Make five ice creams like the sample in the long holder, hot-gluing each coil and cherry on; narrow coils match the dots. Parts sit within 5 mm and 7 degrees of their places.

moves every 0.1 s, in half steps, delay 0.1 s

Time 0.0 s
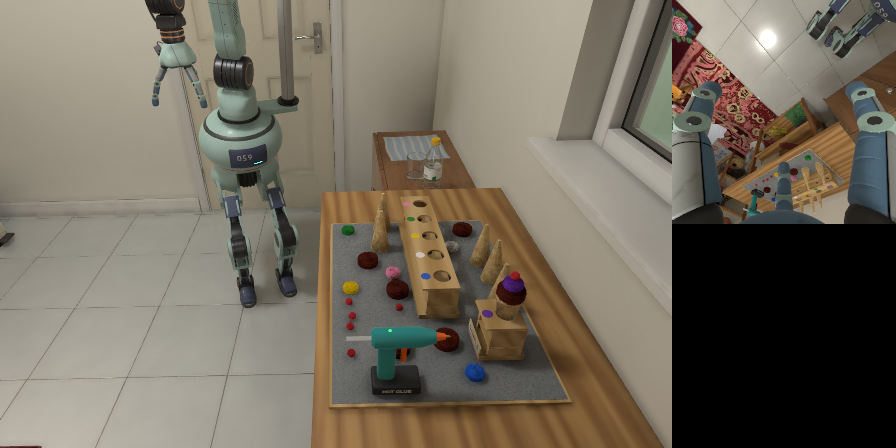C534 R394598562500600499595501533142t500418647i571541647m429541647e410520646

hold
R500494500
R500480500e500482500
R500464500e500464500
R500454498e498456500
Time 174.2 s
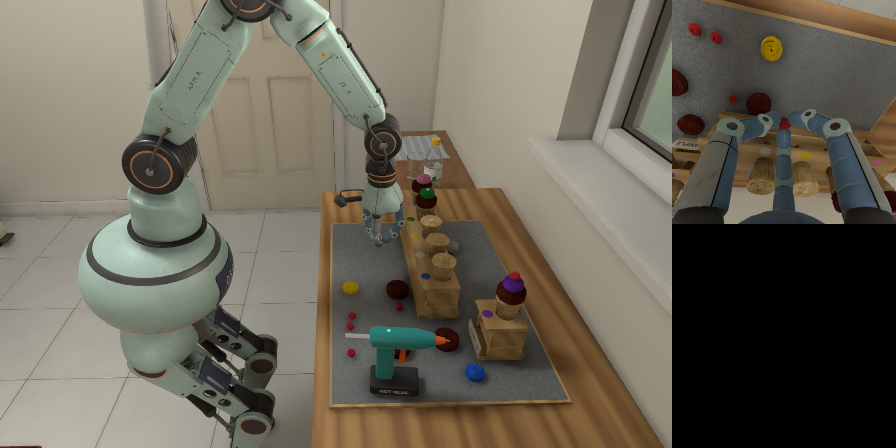C534 R525647461502600502534497594011t500487646i512507646m488506646e466521460

R578438580500502504500
R580440582498502502500
R582448584498502498500
R578462580498502498500
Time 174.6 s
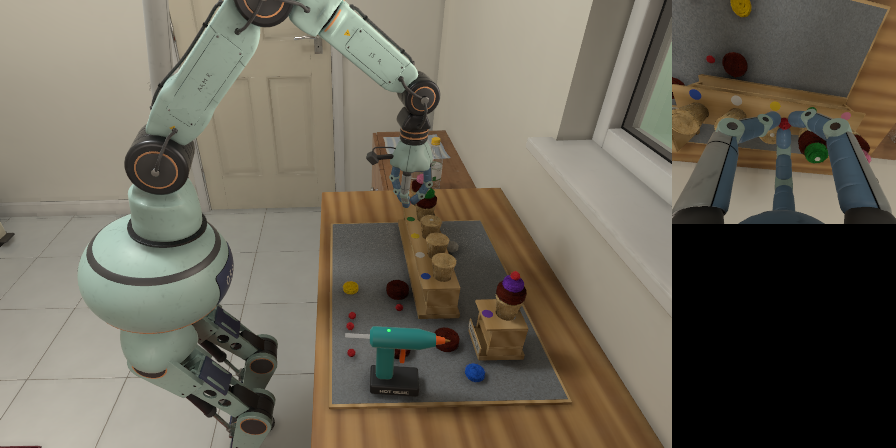C534 R542633479499600501535499594011t500487646i512507646m488506646e470524467

R556484558
R534500534
R514504514t500506497i493494496m508496496
R504502504t500505498i495495497m506497497
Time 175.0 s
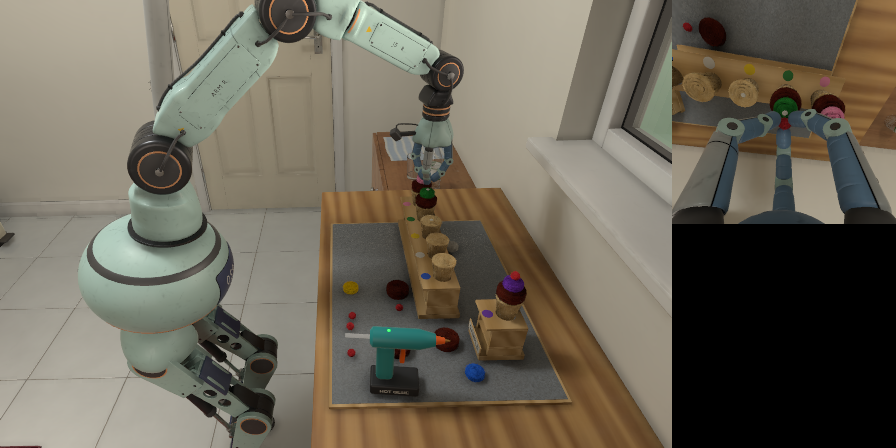C534 R554628493499600500536501593011t500487646i512507646m488506646e477532473

hold
hold
hold
R500506498
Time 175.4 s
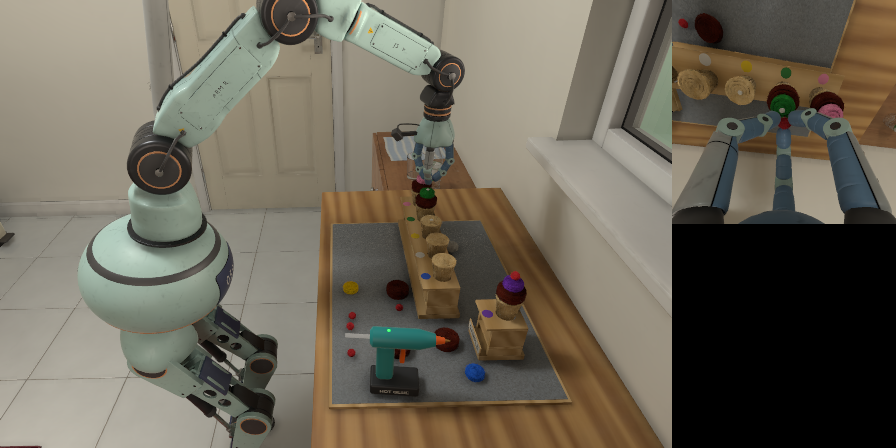C534 R555628493500600500536500593012t500487646i513507646m488506646e477532473

R498514498
R498522498
R500524496t500504498i495497498m504498498
R500520498t500501499i498499499m501499499
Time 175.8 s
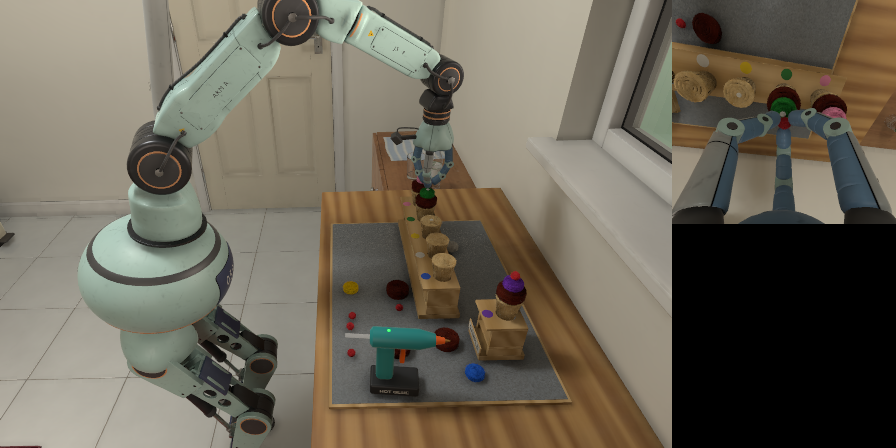C534 R554631493500600500536500593012t500487646i513507646m488506646e478533473

R500512500t500499500i501500500m499501500
R500504500t500497500i503501500m498502500
R500502500t500495500i505502500m496502500
Rt500493500i506504500m494503500
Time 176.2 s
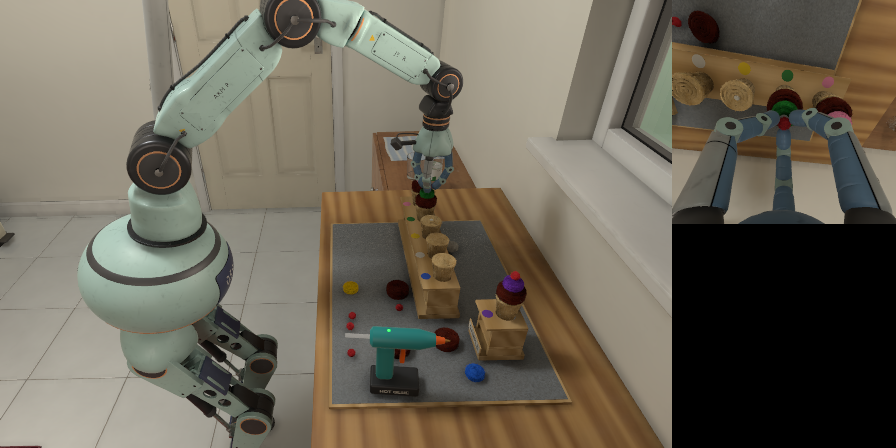C534 R554634493500600500536500593015t500485646i514508646m486507646e479534473

Ri507504501m496503500
Rt500498500i503503501
Ri500500501m499501501
hold
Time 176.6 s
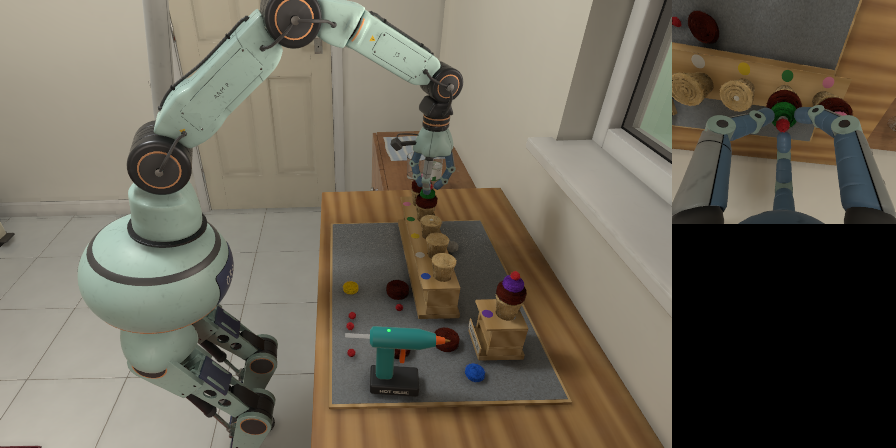C534 R554634493500600500536500593028t500478646i520511646m482511646e479534473

R500498500
R500486498
R496472494500504498500t500493500i505503500m495503500
R478450472502516494500t500482501i515509500m485509500
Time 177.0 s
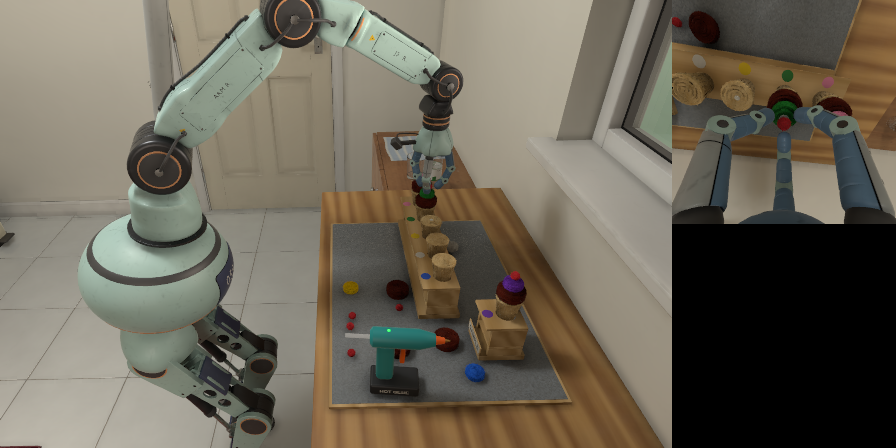C534 R554633492500600500536500593028t500479646i519511647m481511647e478533473

R458438446504530488500
R432462422506546486500t500490500
R416504412508560488500
R424550412508568490500
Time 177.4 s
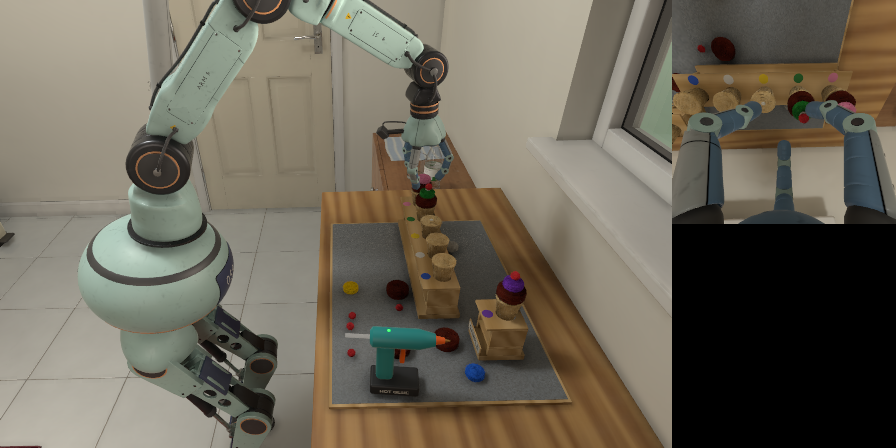C534 R546623481508600503556493583060t500462647i533519647m468519647e465520466

R442584416508572492500
R462606422508572492500
R478616426508570492500
R490622432506564494500
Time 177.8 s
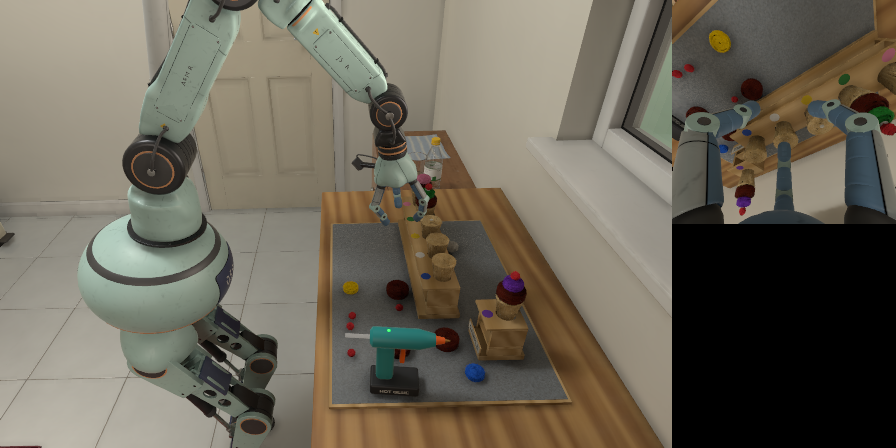C534 R533639463517598503589483542063t500461647i534520647m466520647e460517460

R498618438504556494500
R502586456502538496500
R502552474500520498500
R502524488500508498500
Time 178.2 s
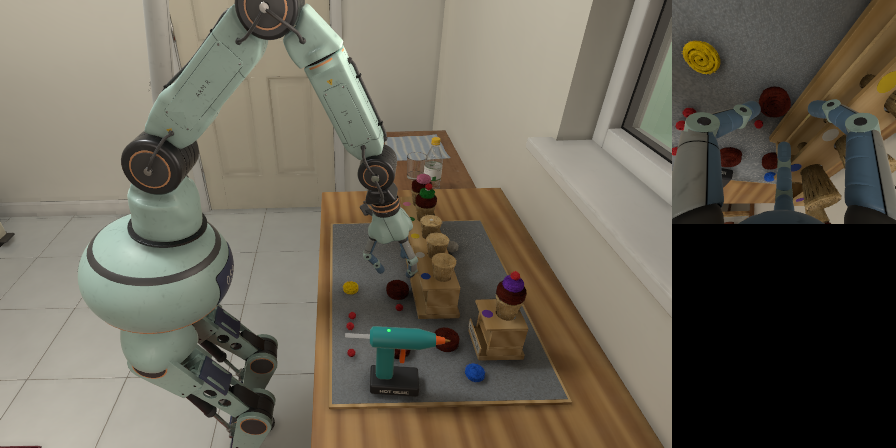C534 R532663450522598499598478502063t500461647i534520647m466520647e474528455

hold
R500500500
hold
hold
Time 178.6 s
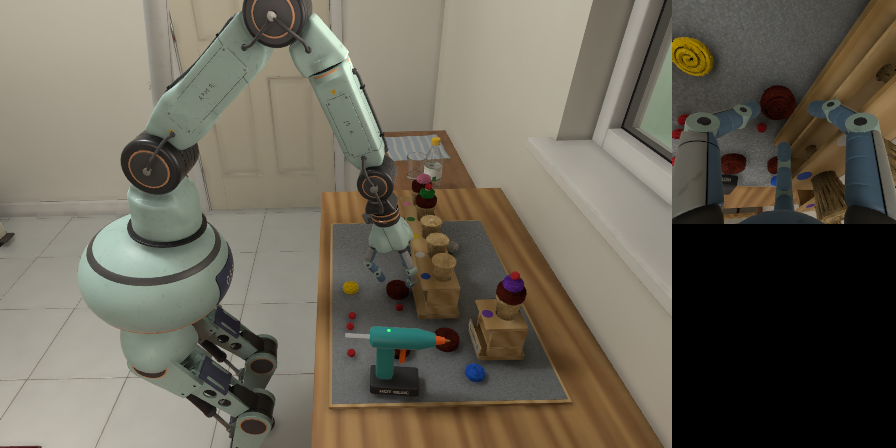C534 R532666448522597499597478498063t500461647i534520647m466520647e476530454

R500508500
R500520500
R500532500
R500540500
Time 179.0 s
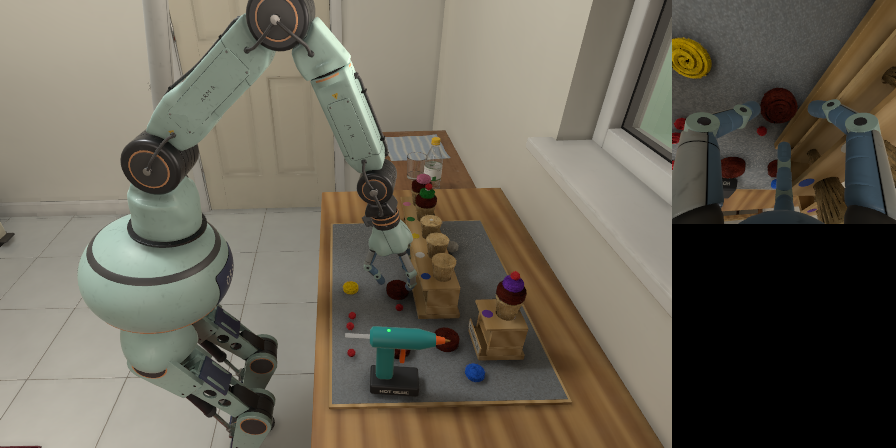C534 R532669448522597499597478498063t500461647i534520647m466520647e477531454

R500532500
R500520500t500505500i495497500m505497500
hold
R500502500t500505500i495497500m505497500
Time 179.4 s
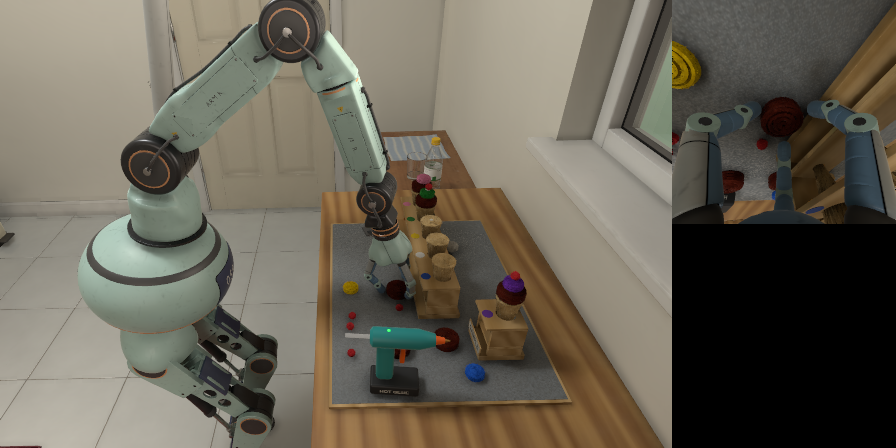C534 R532675448522597498597478498058t500464647i532518647m468519647e482536453

R500500500t500505500i495497500m505497500
Rt500505500i495497500m505497500
Rt500501500i499500500m505497500
Rt500503499i495497498m504497498
Rt500506498i492495497m507495497
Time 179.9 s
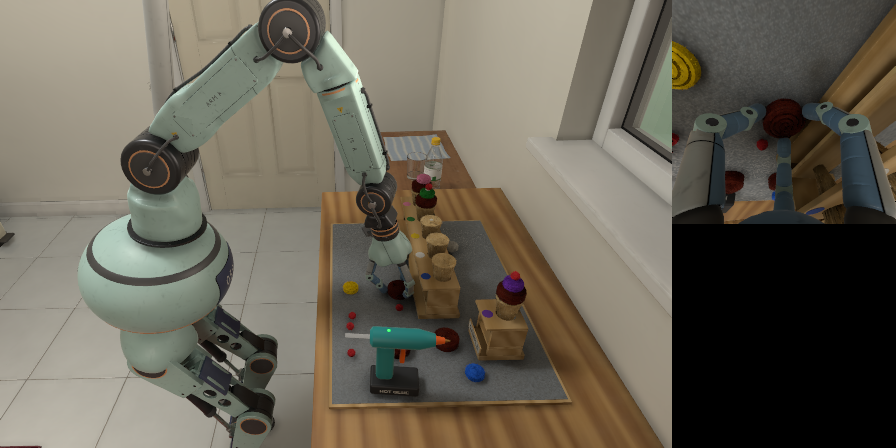C534 R532675448522597498597478498048t500468647i528516647m473516647e482536453

R500498500m507496497
R498488502t500506498i494496498
R494470506
R488436520500498498500t500506498i496497499m505496498
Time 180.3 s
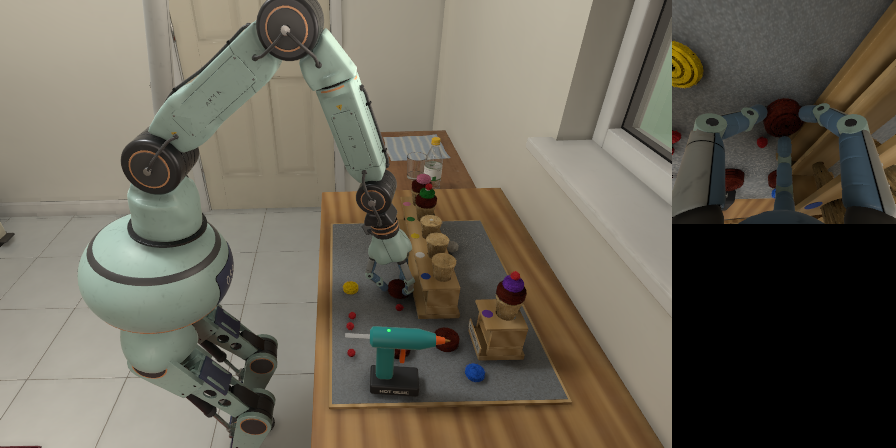C534 R532673448523597499597477498041t500470646i524514645m476515646e481535453

R488406536502498498500t500504499i496498499m504497499
R504394550t500504500i495498499m504497499
R526392556502500502500t500500502i500500502m500500502
R548400558t500501502i500500502m500500503
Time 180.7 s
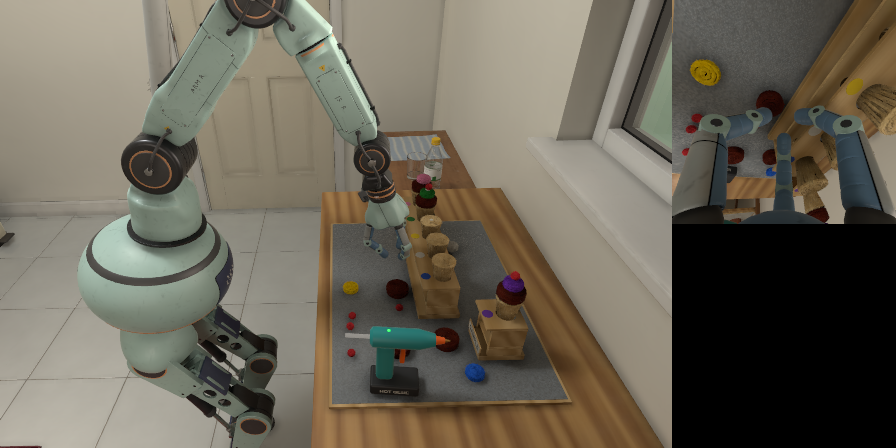C534 R532653457524597500597476499028t500476645i519511644m482510644e468523458

R564414560500502504500t500502501i499500502m500500502
R548450540t500504501i497498501m503498501
R518486514t500505500i496498500m504498500
R502500500t500505500i495497500m504498500
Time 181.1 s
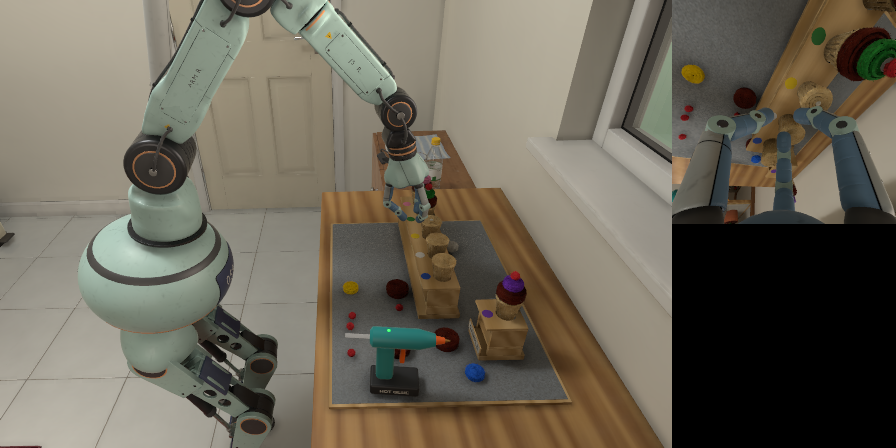C534 R542638467522598499598478498026t500479647i518510647m482510647e463519462

Rt500506500i495497500m505497500
R500500500t500505500i496497500m505497500
Rt500505500i495497500m505497500
Rt500505500i495497500m505497500
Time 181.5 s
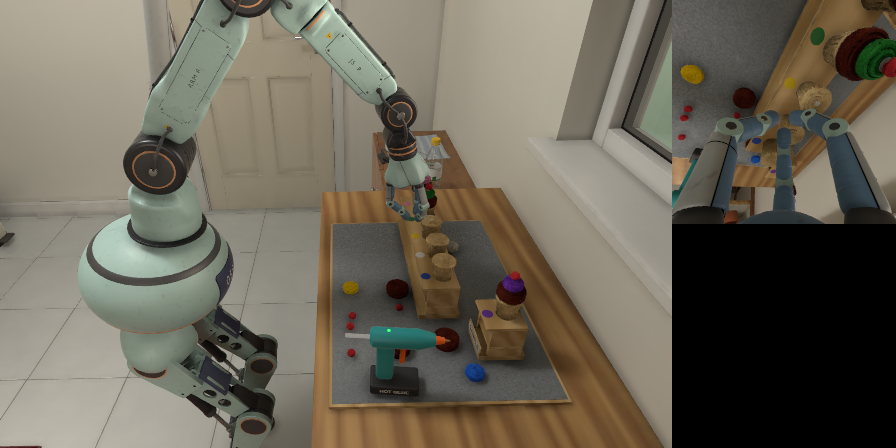C534 R542638467522598500598478498013t500486647i513507647m488507647e464519462

Rt500505500i495497500m505497500
Rt500505500i495497500m505497500
Rt500501500i499500500m501500500
R498494492496496502500t500485499i513508499m487508499
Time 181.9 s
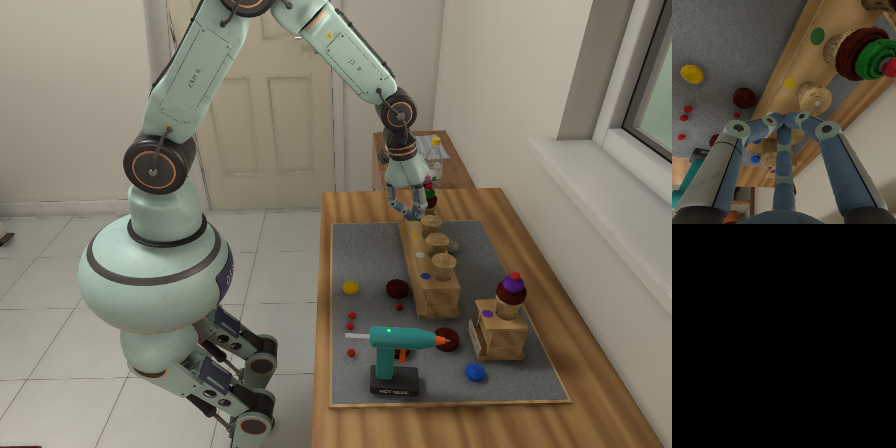C534 R542638467522598500598478498001t500491647i507504647m493504647e464519462

R492484478490490504500t500474499i524514499m476514499
R484484452476478514500t500472500i526515500m474515500
R476488422462464526500t500481500
R474498412454458534500
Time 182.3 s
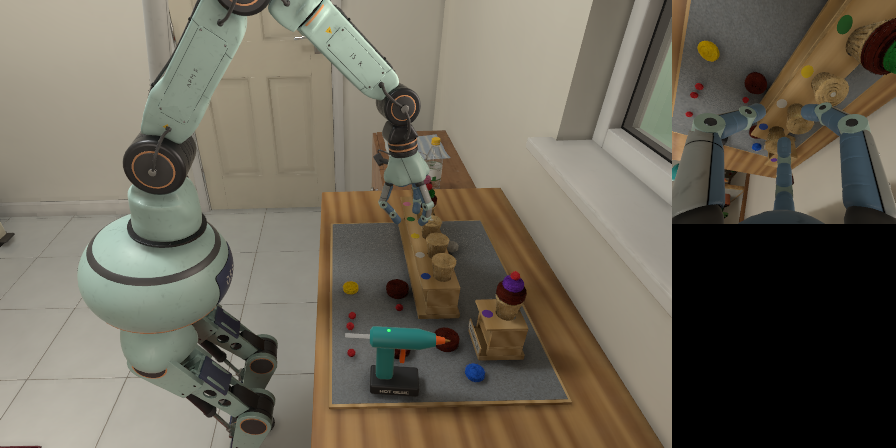C534 R539635459515598489598486513054t500464647i530517647m470518647e463518462

R476508416450458538500
R478514424450458542500
R480516430450460544500
R482518436450462546500
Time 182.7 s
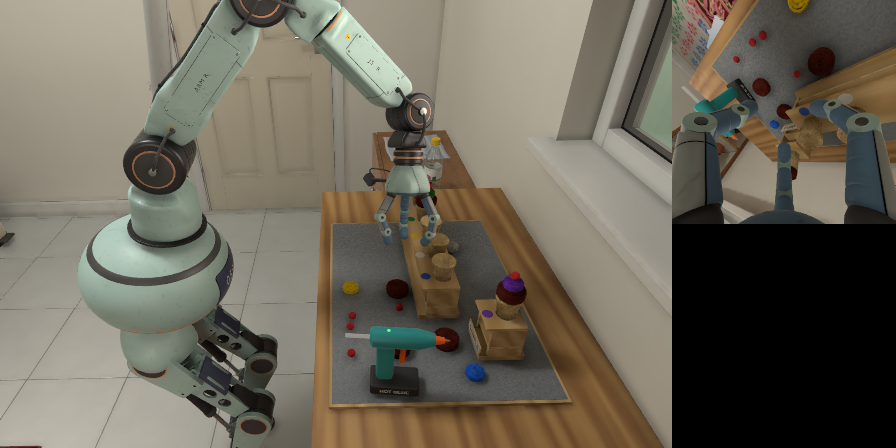C534 R533637440496590457588524542067t500458646i536521647m465521647e469523462

R482520438448462548500
R482522438448464548500
R482524438448466548500
R480526436448468550500
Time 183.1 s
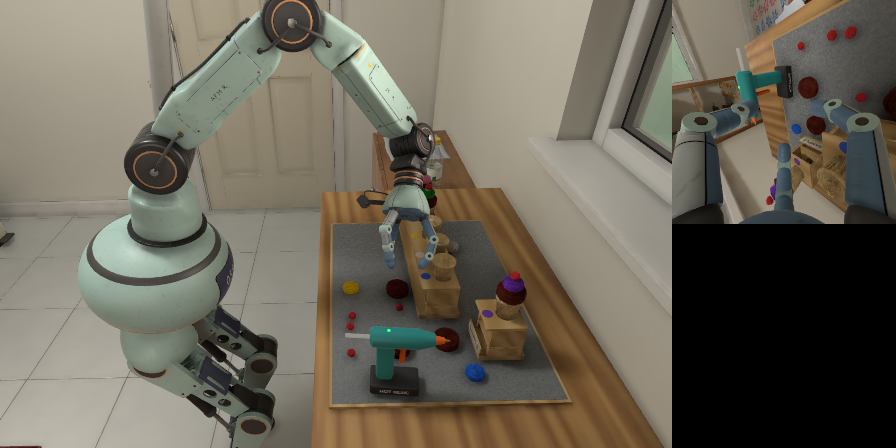C534 R529640425485563424559567545067t500458646i536521647m464521647e480534465

R480528436450472552500
R480532430450474552500
R478538422450476552500
R482534434460482542500
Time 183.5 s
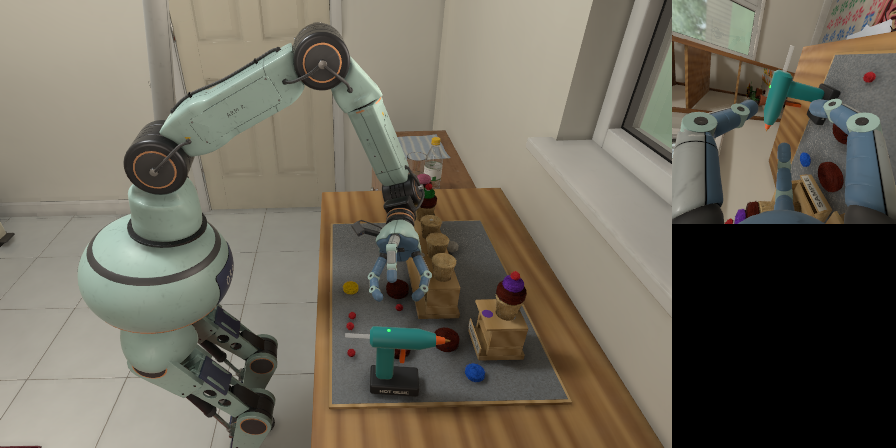C534 R525645409486524404519596522067t500458646i536521647m464521647e492551466

R488526452474488528500
R494514474486494514500
R496506490
hold
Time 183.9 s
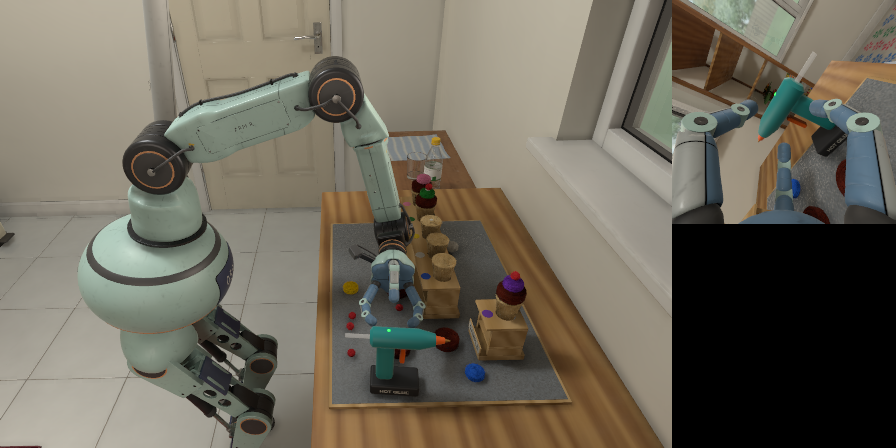C534 R523649400490505401501600505067t500458646i536521647m464521647e498565461

hold
hold
R498504490
R496508474
R492510452500502500500
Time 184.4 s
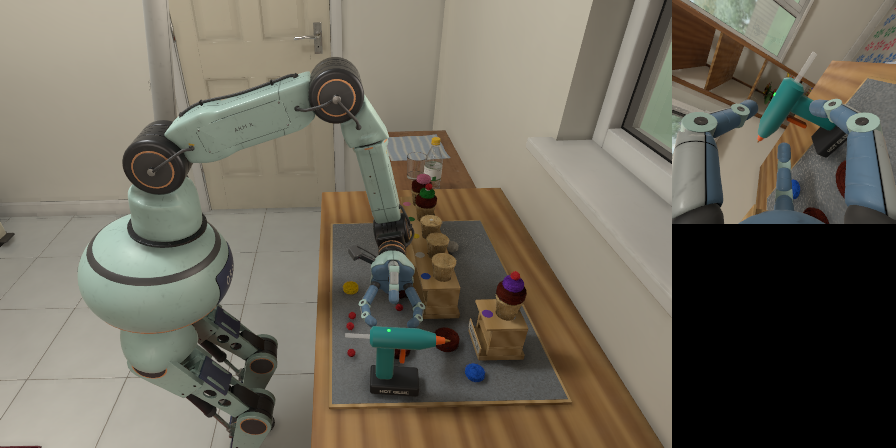C534 R523650399490505401501600505067t500458646i536521647m464521647e499566461

R490512438
R492508448
R496502470t500505500i495497500m505497500
R498500488
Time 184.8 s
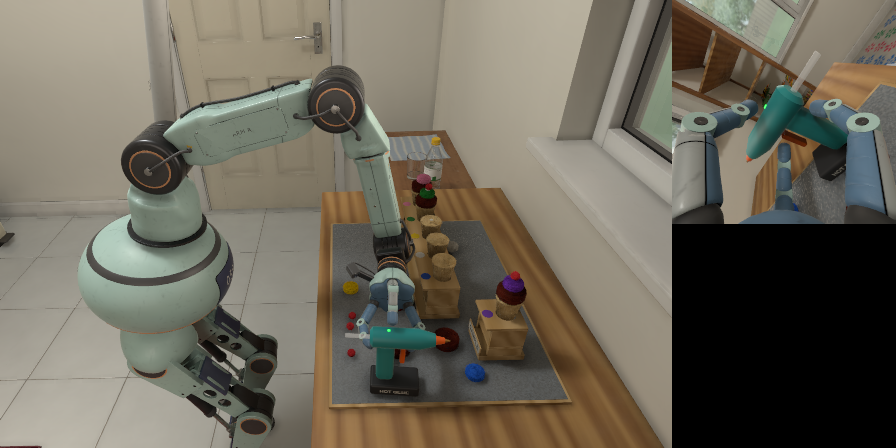C534 R521652388489505401501600505067t500458646i536521647m464521647e499567453

Rt500505500i495497500m505497500
Rt500505500i495497499m500500499
Rt500505500i499500499
Rt500505500
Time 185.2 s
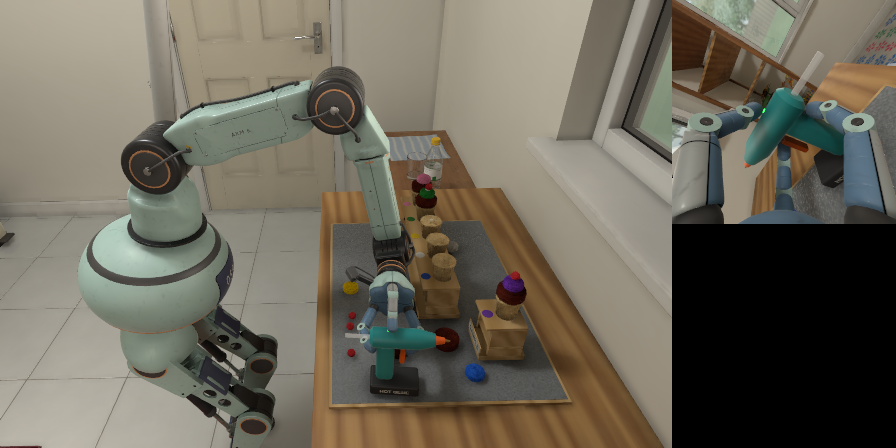C534 R521652386490505401501600505057t500465647i532518647m467519647e499567452

Rt500502499i495497499m506497499
Rt500504498i491494498m510494498
R500500500i491495498
R500492500m508496498
R502478504500498502500
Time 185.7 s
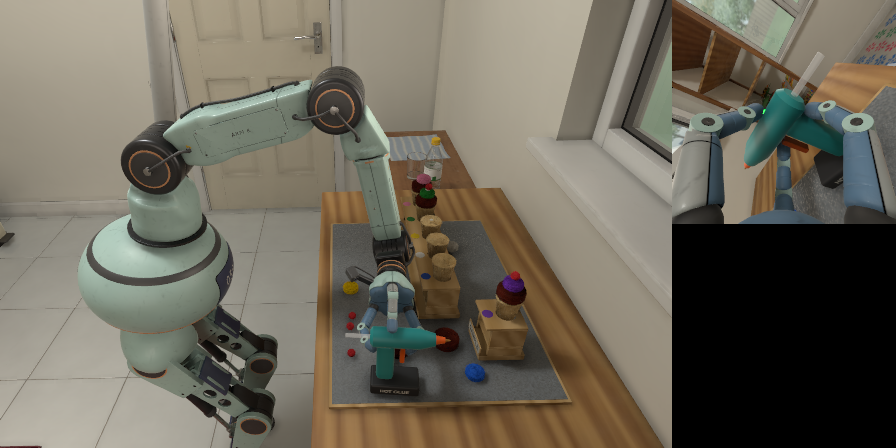C534 R521652386490505401501600505054t500466646i530517646m468518646e499567452

R508448520500488512500
R516424540498474524500m508496498
R524420564496460538500
R530430582492452548500
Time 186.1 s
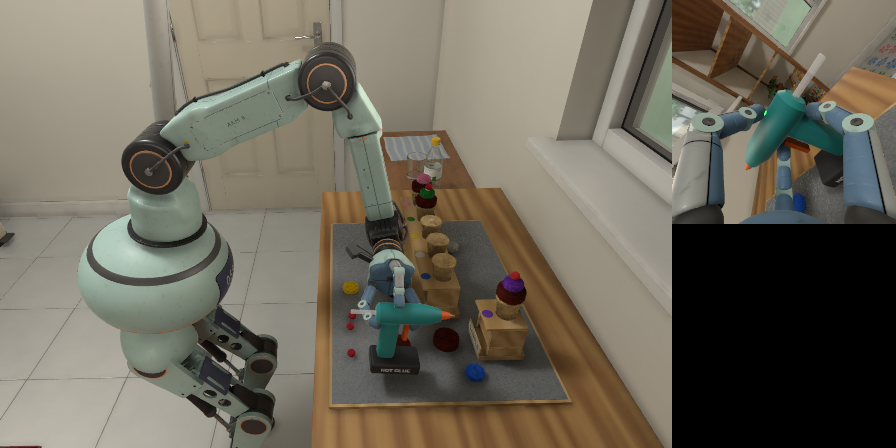C534 R524639393503504400487599503053t500468645i530518646m468518646e495557455

R534442592488448550500
R536452596484446550500
R536474596482448544500m508497498
R534496588484454536500
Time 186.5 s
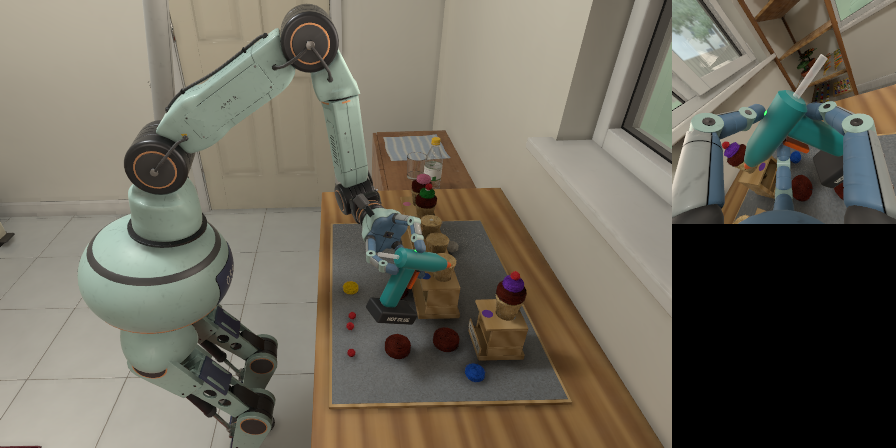C534 R532628414541503409454587482053t500468645i530518646m468518646e487543466

R522514558488472524500
R510520526494488510500m508498499
R504514506498496502500
Rm509498498
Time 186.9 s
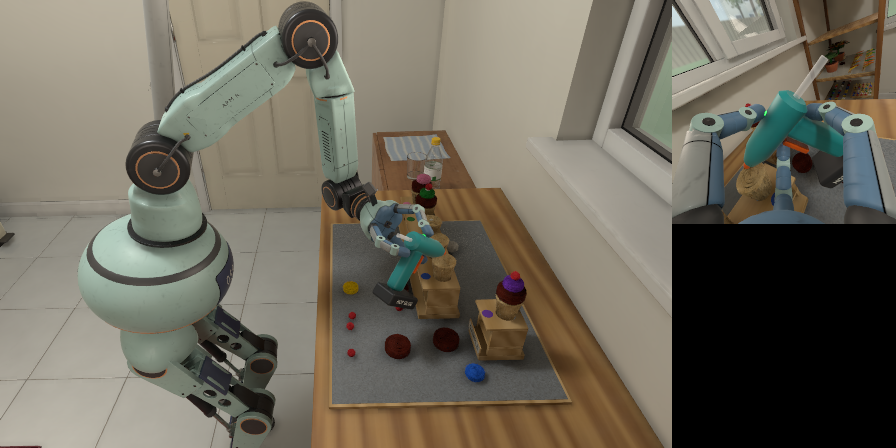C534 R536630425557504418446577466053t500468645i529518646m468518647e486543471

Rt500502500m510498498
hold
Ri493494498
Rm509498498
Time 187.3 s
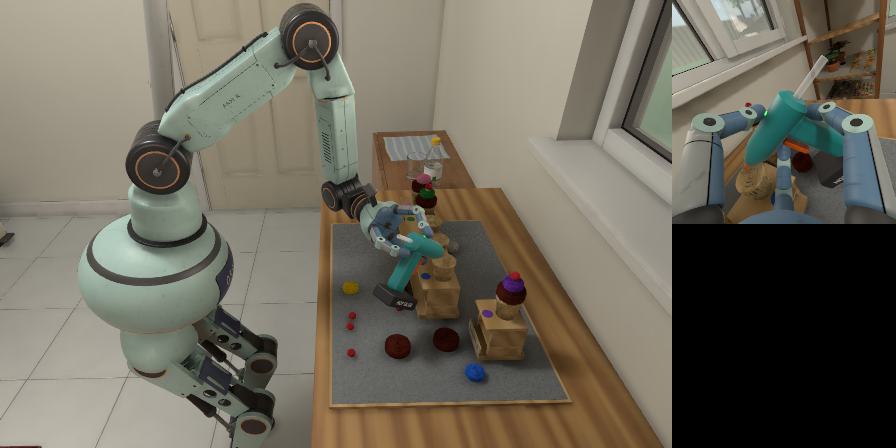C534 R537631425557503418446577466053t500468646i529518646m468518647e487543471

R500498500500500502500
Ri493495498
hold
Rt500504499i491494497m512497497
R498500498t500511497i483489494m520492494
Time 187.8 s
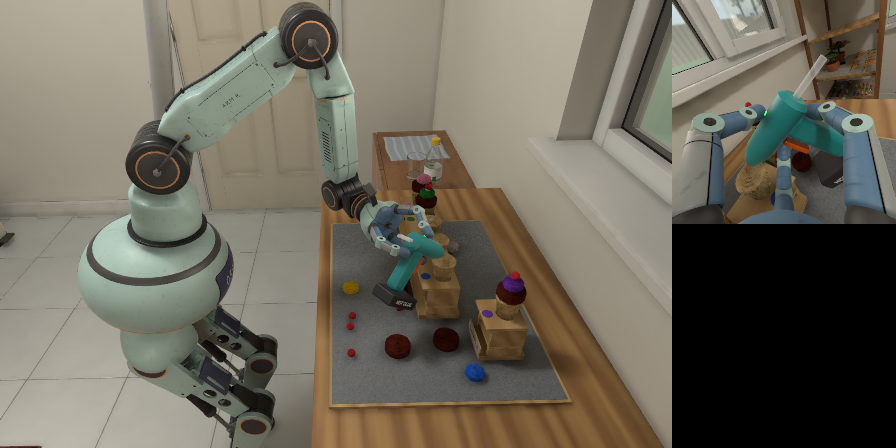C534 R537631425557504418446577466053t500468646i530518646m468518647e486543471

R496502498t500517494i475485489m527488489
Rm526488489
R498500500i476484489m523489490
hold
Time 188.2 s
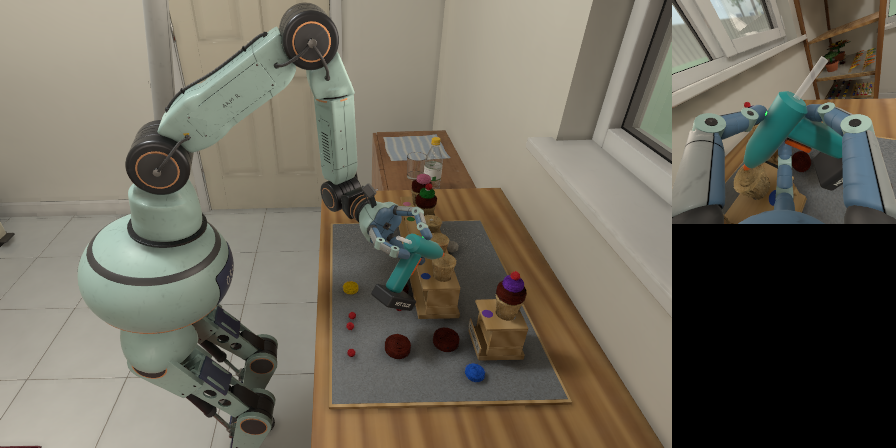C534 R536631424557504418446577466048t500470645i528518646m473517645e487543471

hold
R500498500t500513495i480485491m519490493
Rt500509497i485488494m514493496
R500496500t500507498i488490495m511495497
R500494500t500505498i490491496m510496497
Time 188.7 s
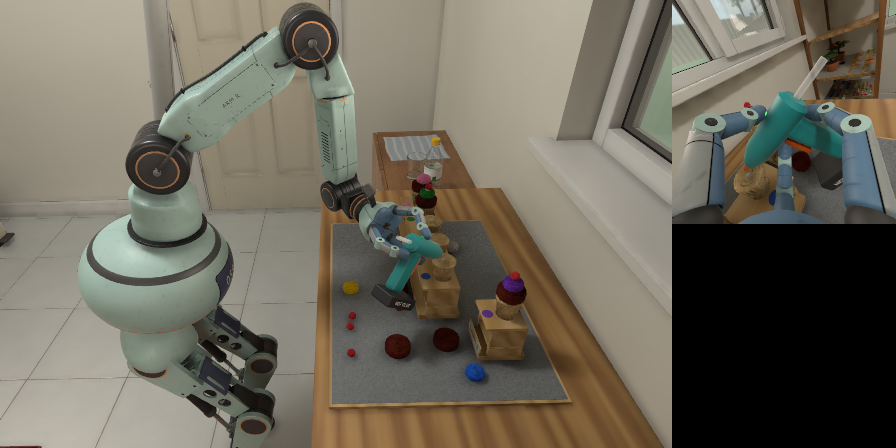C534 R536631424557504418446577466048t500470646i528517646m472517646e487543471

R500488500t500504499i492492497m509497497
R500484502t500503499i493493497m508498497
R500486516t500502500i493495498m508498498
R500490534500498498500i493495498m508498498
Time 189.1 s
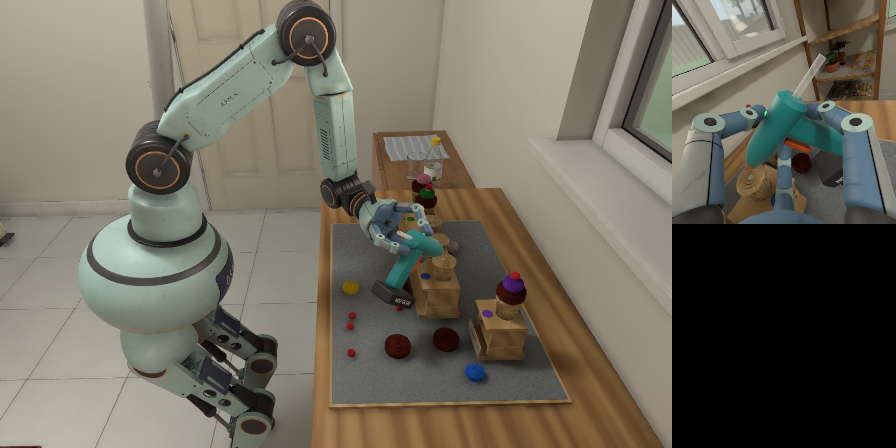C534 R536629424557504418446577466052t500469646i530517646m470518646e485541471

R502498564t500502500i493496498m507498499
R502508586t500502499
R502514574i494496498
R500516542498500502500t500501499m508499498
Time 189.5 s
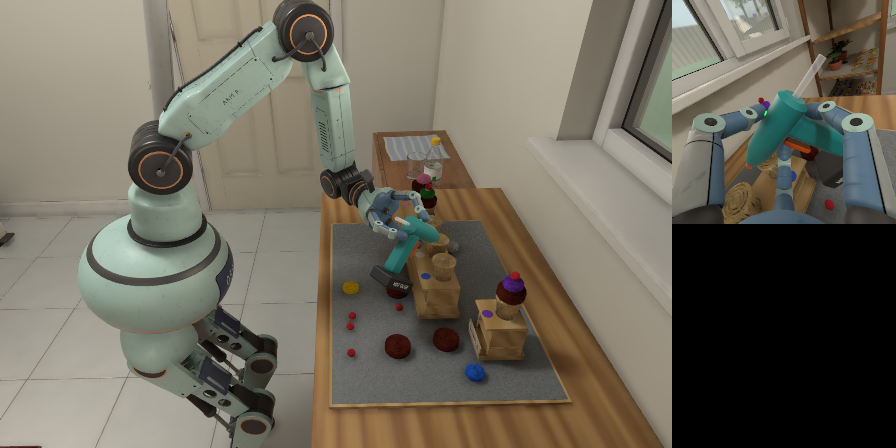C534 R536628437558504418447578466053t500468646i530517646m469519647e484542480

R500510516
Rt500501500
hold
Ri494496499m507499499
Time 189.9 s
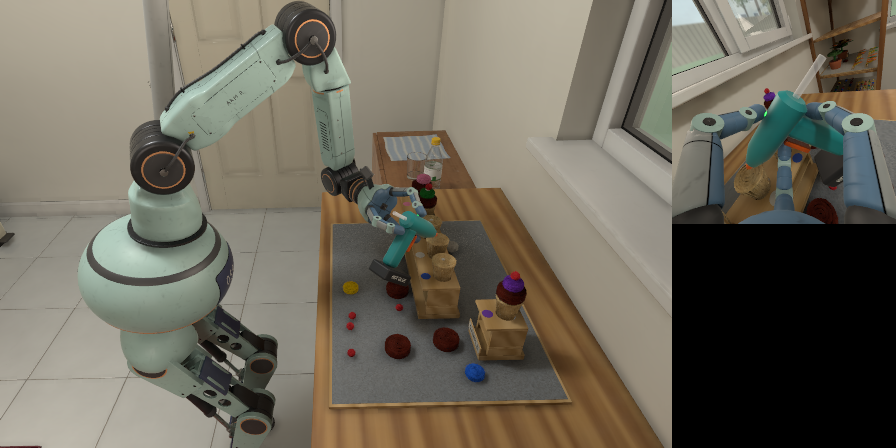C534 R536631443557503418446577466053t500468646i530517646m469519647e484544484

hold
Ri494497499
Ri494497498
hold
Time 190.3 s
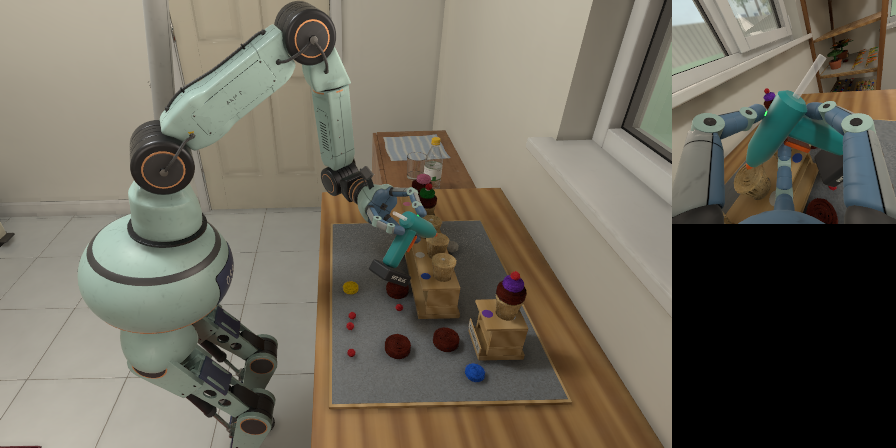C534 R536631443557503418446577466053t500468646i530518647m468519647e484544484

Rt500502499i491494497m511496497
Rt500509497i484490494m519492494
R502498500t500516494i476485489m527487489
Ri475485489m526487489
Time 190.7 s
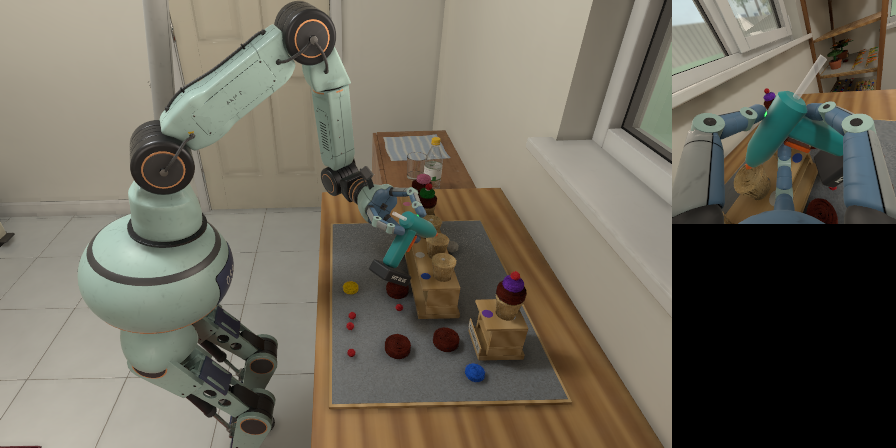C534 R536631443557503418446577466051t500469645i529518646m470518646e484544484

R502500500m524488490
Rt500515495m522489491
hold
Rt500513496i481487492m519491493
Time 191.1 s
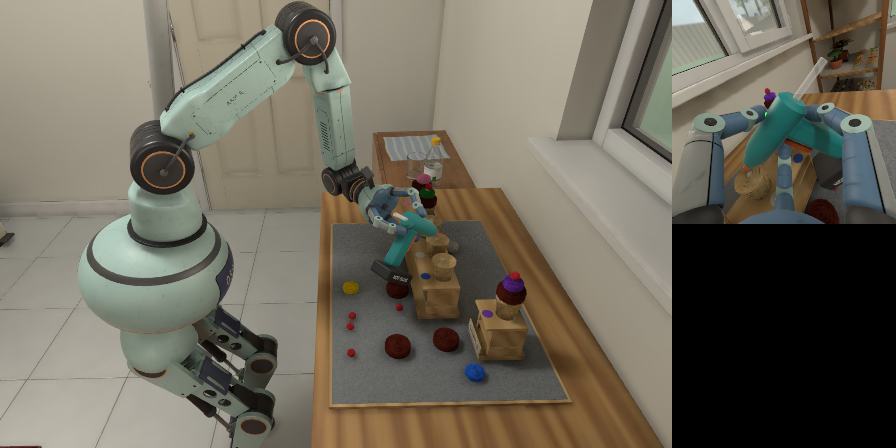C534 R537631443557503418446577466047t500470645i527517646m473517646e484544484

Rt500509497i485489494m515494495
Rt500507498i489490496m512496497
R500496500t500505499i491492497m510497498
R500494500t500503499i492493497m509497497
R498488500t500503499i492495497m508497497
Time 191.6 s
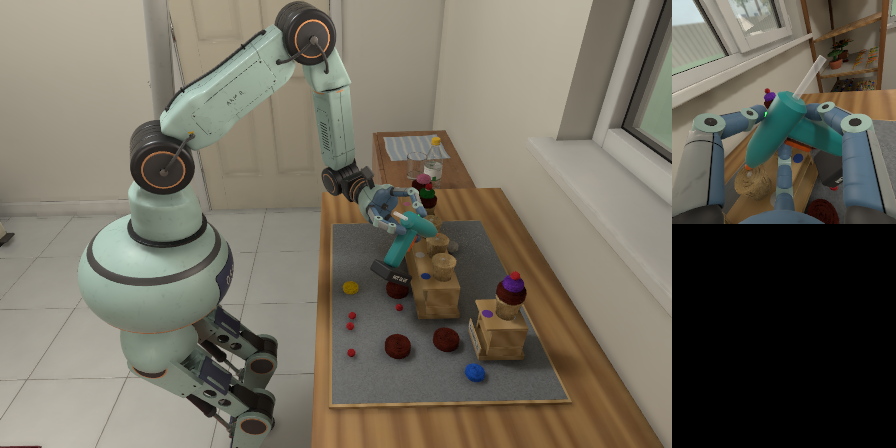C534 R537630443557503418446577466050t500469646i529517646m471518647e484544484

R498484498502502500500t500502500i493495498m508498498
R496484486502506496500i493496498m508498498
R492486466504510492500t500501499i494496498m508498498
R484494430510520484500t500501499
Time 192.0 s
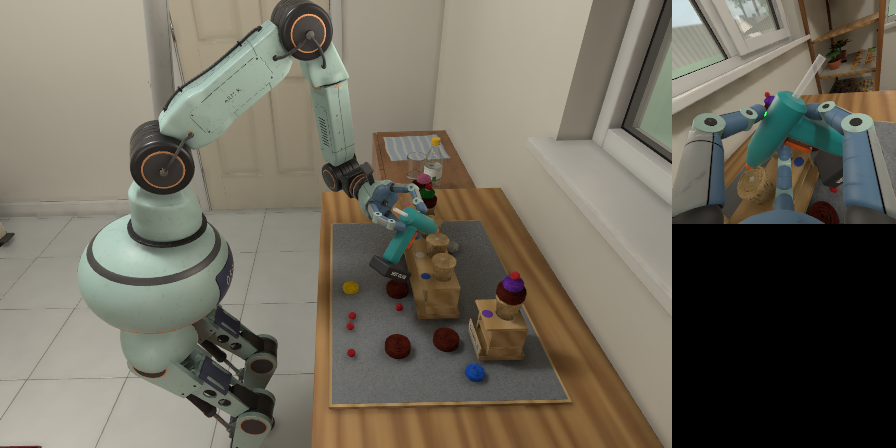C534 R536628442556504417447578467052t500468646i529517646m469518646e483542483

R476502398514530474500m508498498
R471516384516538466500t500501500i494497499m507498499
R471528382516542462500
R471538386514540460500
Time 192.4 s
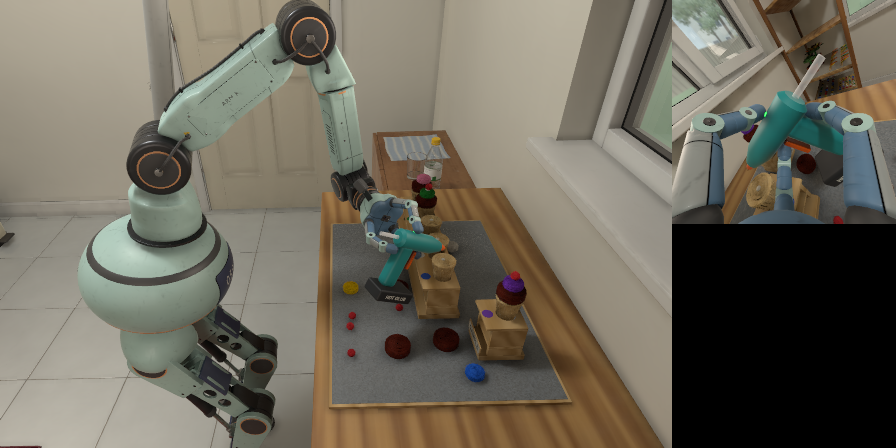C534 R531629421538504408457589486053t500468646i530517646m469519646e486543473

R471546388512540456500
R474556394508538458500
R478564406504534464500
R484564436502524476500i493498498
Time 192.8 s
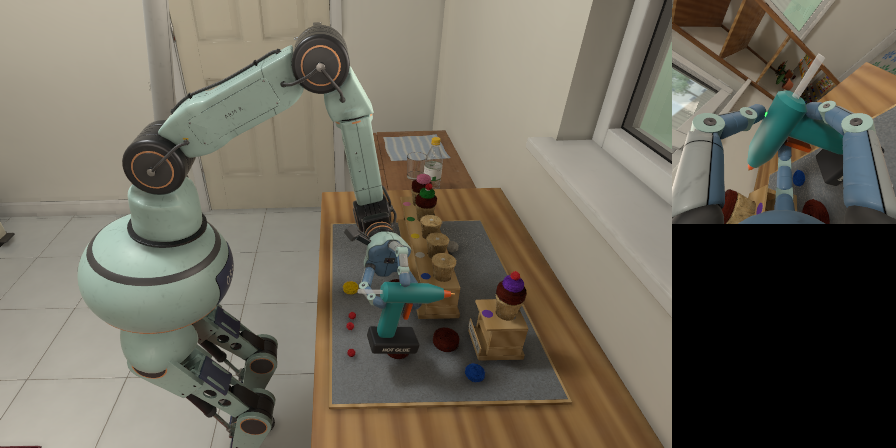C534 R525639396510505401487599504053t500468646i530517647m468520647e493553459

R490556466502514486500m507497498
R494536486i494497498m506495498
R498518498
Rt500498500i497499499m503497499
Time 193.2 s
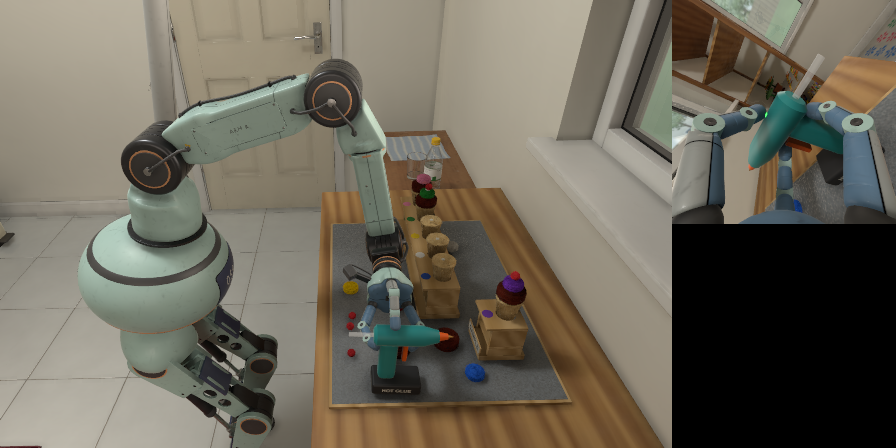C534 R522651386498506400500600506053t500468646i531517647m468519647e498564452

R502502504t500493500i502503500m498501500
Rt500491500i506505500m495504500
Rt500492500i505505500m494504500
Ri505504500m496503500
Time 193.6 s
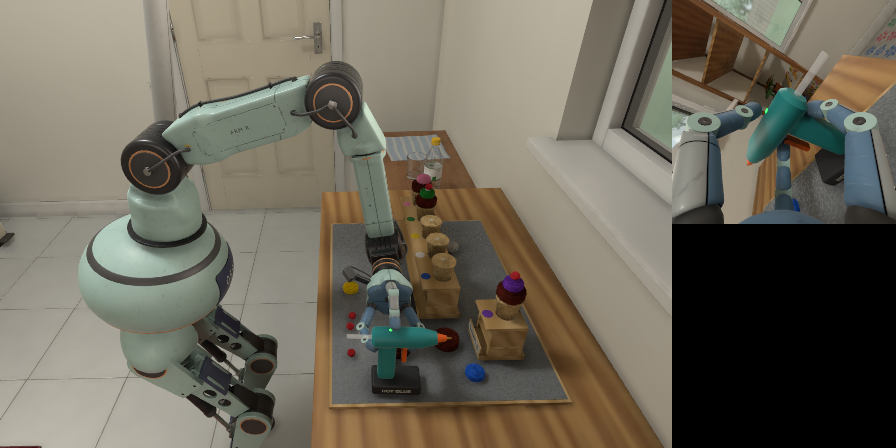C534 R522651387498506400500600506061t500461646i534519647m466519646e498565452

Ri502502500
hold
R498502500
R498504502
R498502512
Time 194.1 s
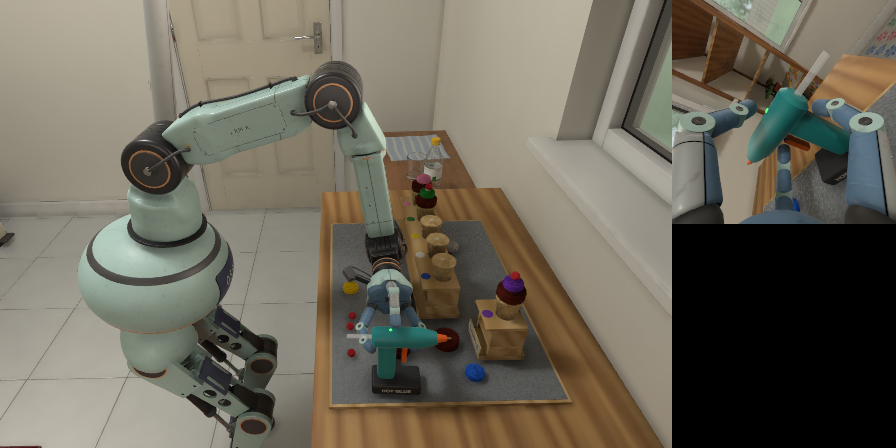C534 R522652387498506400500600506070t500457646i538522646m463521646e498565452

R500500526502502498500
R502498542512512496500
R506496552526524494500
R510496546544534488500
